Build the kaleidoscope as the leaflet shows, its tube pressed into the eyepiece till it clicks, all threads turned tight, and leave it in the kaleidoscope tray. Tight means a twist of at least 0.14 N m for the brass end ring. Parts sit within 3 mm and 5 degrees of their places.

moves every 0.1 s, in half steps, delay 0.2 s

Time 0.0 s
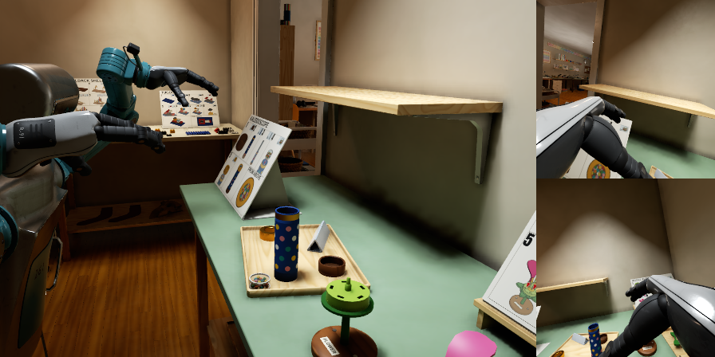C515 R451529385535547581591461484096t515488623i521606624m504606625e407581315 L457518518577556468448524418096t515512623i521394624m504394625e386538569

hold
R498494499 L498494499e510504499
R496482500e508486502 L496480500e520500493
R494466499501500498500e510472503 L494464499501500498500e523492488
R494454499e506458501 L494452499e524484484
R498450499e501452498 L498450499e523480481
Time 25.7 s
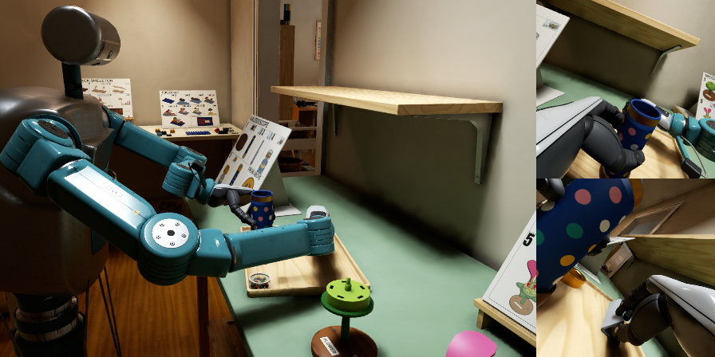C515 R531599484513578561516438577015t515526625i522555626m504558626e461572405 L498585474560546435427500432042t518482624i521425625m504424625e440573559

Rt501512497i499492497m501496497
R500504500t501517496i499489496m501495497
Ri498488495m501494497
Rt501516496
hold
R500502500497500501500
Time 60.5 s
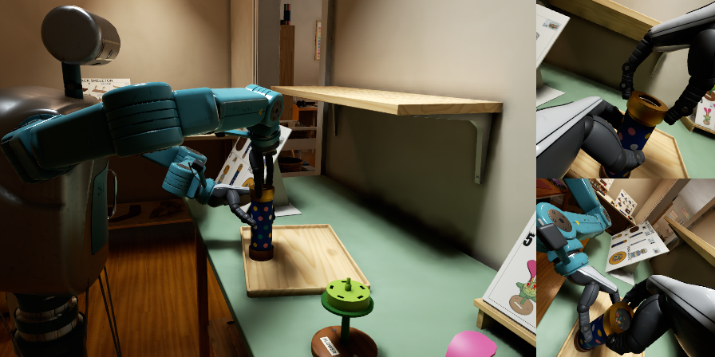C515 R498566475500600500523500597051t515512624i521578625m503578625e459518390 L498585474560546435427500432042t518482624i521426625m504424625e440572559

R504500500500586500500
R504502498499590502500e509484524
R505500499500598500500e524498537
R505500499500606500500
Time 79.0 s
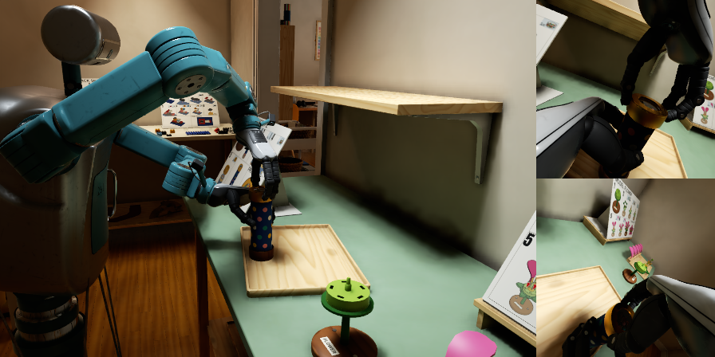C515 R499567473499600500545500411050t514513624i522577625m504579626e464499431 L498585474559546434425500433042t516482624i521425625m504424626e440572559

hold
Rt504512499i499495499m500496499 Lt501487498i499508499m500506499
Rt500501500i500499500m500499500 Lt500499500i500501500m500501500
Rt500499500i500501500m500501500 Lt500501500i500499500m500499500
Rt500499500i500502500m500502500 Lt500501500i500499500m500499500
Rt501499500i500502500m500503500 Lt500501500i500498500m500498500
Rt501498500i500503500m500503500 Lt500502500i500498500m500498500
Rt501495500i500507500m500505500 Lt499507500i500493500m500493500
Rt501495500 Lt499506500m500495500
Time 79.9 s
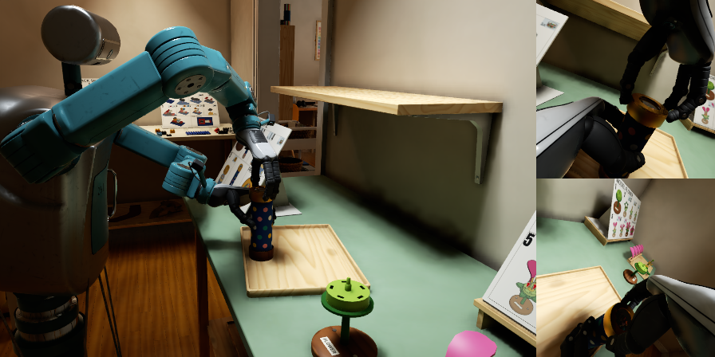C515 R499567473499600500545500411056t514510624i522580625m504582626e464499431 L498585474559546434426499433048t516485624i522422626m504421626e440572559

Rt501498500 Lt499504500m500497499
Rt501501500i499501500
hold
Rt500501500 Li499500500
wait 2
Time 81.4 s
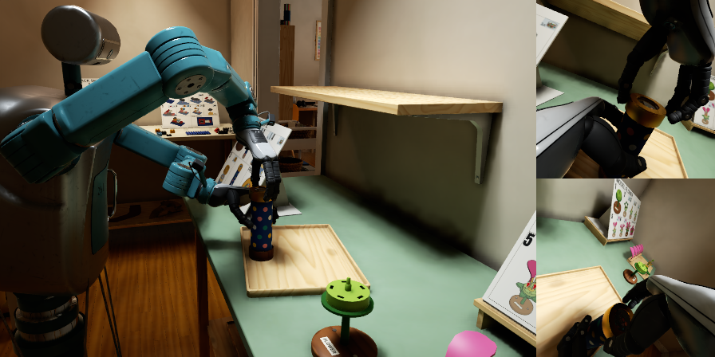C515 R499567473499600500545501410065t515507624i521586625m504586626e464499431 L498585474559546434426499433059t515490624i521416626m504416625e440572559

R501462498t500491500i500510500m500510500 L476496525t500514500i500487500m500487500
R502448492504500500500 L467494536t500513500i500488500m500488500
R506444478508500502500 L463490543e492500542
R514456448516502505500 L458478547e493494547
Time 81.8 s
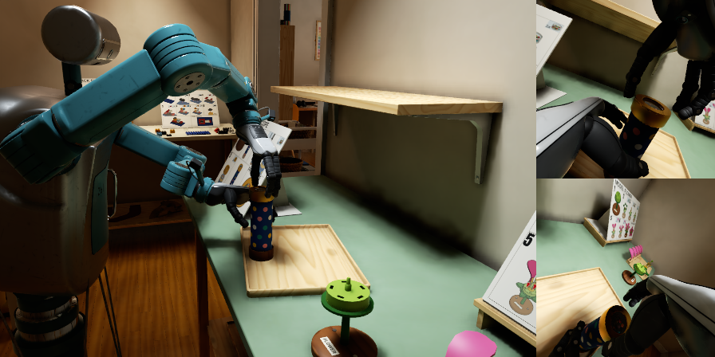C515 R499561473499600501545501410081t515499624i521595625m504595626e462496429 L494585478559546434426499433081t515501625i521405626m504406625e438573564

R524474419525502508500 L454468552e484502546
R528488401532500509500 L452458551e477512542
R527494398533500510500 L455454550
R527496402532502509500 L465460540
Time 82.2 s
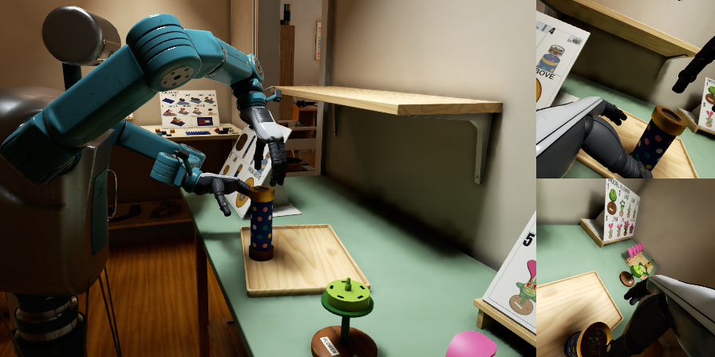C515 R502554463496599512544513411084t515497624i521597625m504596626e460496416 L486580487559546434426499433090t515506624i521401626m504401625e436573572

R527498411530502508500 L475472527
R520500431522502506500 L486484515
R513500450516502505500
R508498475
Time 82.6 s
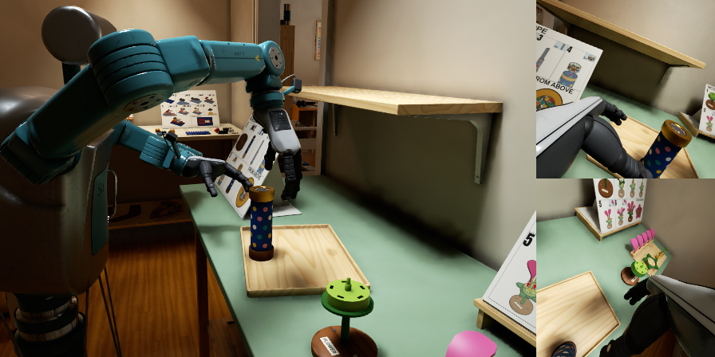C515 R508552443489593536541537417084t515497624i521597625m504596626e454504392 L478572496559546434426499433090t515506625i521401626m504401625e434573578

hold
R500500500500500500500
hold
hold
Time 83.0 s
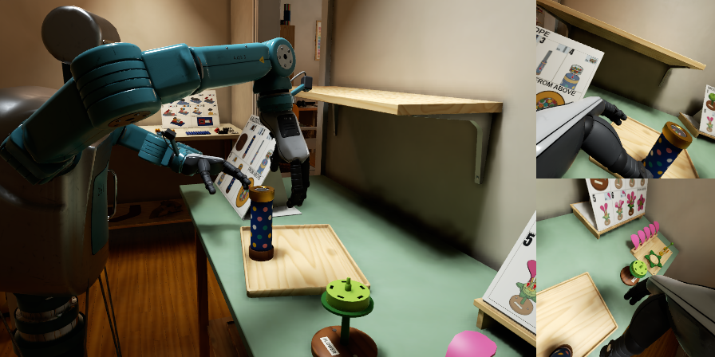C515 R510552437487590543540544419084t515497624i521597625m504597626e452507387 L477571496559546434426499433090t515506625i521401626m504401625e433573579

hold
hold
hold
hold
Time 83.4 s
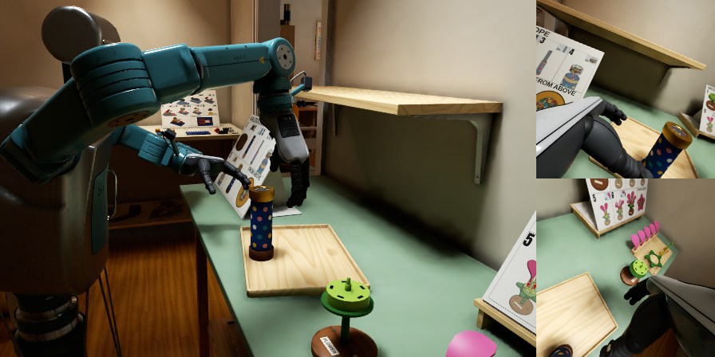C515 R510552437487590543540544420084t515497624i521597625m504597626e452507387 L477571496559546434426499433090t515506625i521401626m504401625e433573579

hold
hold
hold
hold
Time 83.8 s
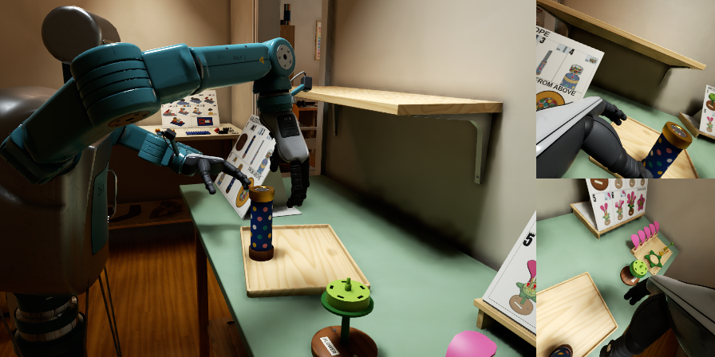C515 R510552437487590543540544419084t515497624i521597625m504597626e452507387 L477571496559546434426499433090t515506625i521401626m504401625e433573579

done
